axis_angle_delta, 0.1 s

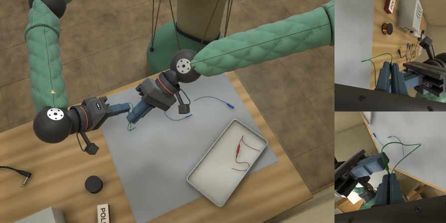R 823 169 142, -75 42 -51, 33 -42 -84, 3. L 838 207 141, 76 -40 -51, 34 -42 84, 6. Camera 1091 463 914, -37 -21 -90, -48 88 -1

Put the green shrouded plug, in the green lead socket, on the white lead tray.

right position: 0.2 0.2 0.0; rotation: -0.11 -0.74 0.66 0.1; gripper: 0.0
left position: 0.0 0.0 0.0; gripper: 0.0
